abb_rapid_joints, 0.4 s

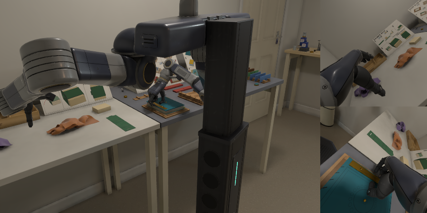R joints 70 35 -55 86 67 -100 -80, 419 -307 33, 2 -1 -100, 25 97 0, 17, tips 17 24 107, 17 69 107, 6 43 68, -10 40 60, -22 41 55. L joints 96 103 -114 100 14 30 72, 472 362 223, 47 -28 -84, -72 43 -55, 96, tips 15 12 123, 21 -106 124, 4 -106 125, -13 -107 122, -28 -104 102. Torso joints 633. Base. Camera -441 761 583, 57 -73 -38, -79 -61 -2
T_ROB_R: MoveAbsJ [70.0,35.1,-54.6,86.1,66.8,-100.5,-79.6], vmax, fine, tool0;
T_ROB_R: g_MoveTo 17.3;
T_ROB_R: Set_thumb [16.7,24.0,107.3];
T_ROB_R: Set_index [17.2,69.2,107.4];
T_ROB_R: Set_middle [6.2,43.3,67.7];
T_ROB_R: Set_ring [-10.2,40.4,59.8];
T_ROB_R: Set_little [-21.9,40.7,54.7];
T_ROB_L: MoveAbsJ [96.1,103.0,-114.4,100.1,14.4,30.2,72.4], vmax, fine, tool0;
T_ROB_L: g_MoveTo 96.0;
T_ROB_L: Set_thumb [15.0,12.0,123.1];
T_ROB_L: Set_index [21.1,-105.7,124.2];
T_ROB_L: Set_middle [4.0,-106.2,125.3];
T_ROB_L: Set_ring [-12.5,-106.9,121.6];
T_ROB_L: Set_little [-28.1,-104.4,102.2];
Set_torso [632.7];
Set_base [0.0,0.0,0.0];

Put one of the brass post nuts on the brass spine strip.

T_ROB_R: MoveAbsJ [69.7,35.9,-53.9,87.2,67.6,-101.6,-78.2], vmax, fine, tool0;
T_ROB_R: g_MoveTo 17.1;
T_ROB_R: Set_thumb [16.6,24.2,106.3];
T_ROB_R: Set_index [17.0,70.1,107.2];
T_ROB_R: Set_middle [6.2,43.3,73.2];
T_ROB_R: Set_ring [-10.2,40.1,64.7];
T_ROB_R: Set_little [-20.9,39.0,58.9];
Set_base [0.1,0.1,0.0];
